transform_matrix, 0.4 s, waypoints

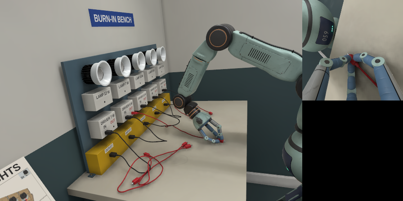R 310 -33 813, -69 20 -69, 67 -20 -72, 9, tips 0 -13 146, 13 3 144, -11 3 145. Base. Camera 180 926 1298, 41 -87 -27, -91 -39 -13
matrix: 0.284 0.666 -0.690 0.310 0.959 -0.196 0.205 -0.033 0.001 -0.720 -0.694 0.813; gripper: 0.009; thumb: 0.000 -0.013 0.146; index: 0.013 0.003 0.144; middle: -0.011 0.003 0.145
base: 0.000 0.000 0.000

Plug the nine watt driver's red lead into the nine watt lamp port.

matrix: 0.283 0.668 -0.688 0.309 0.959 -0.197 0.203 -0.033 0.000 -0.718 -0.697 0.813; gripper: 0.011; thumb: 0.000 0.009 0.132; index: -0.014 -0.007 0.126; middle: 0.015 -0.008 0.126
